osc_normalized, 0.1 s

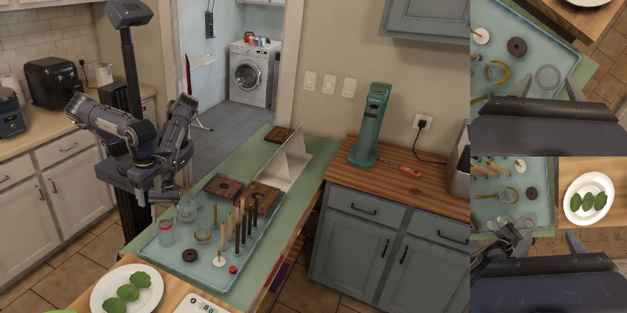R 468 -462 1179, 0 0 -100, 4 -100 0, 68. L 419 -360 976, 18 -32 -93, -87 -49 0, 68. Base. Camera 1094 -1046 1817, -41 75 -51, 87 49 2

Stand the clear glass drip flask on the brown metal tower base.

[0.000, 0.000, 0.000, 0.000, 0.000, 0.000, -0.24, -0.001, 0.002, -0.022, 0.000, 0.000, 0.000, -0.24, 0.000, 0.000, 0.000]
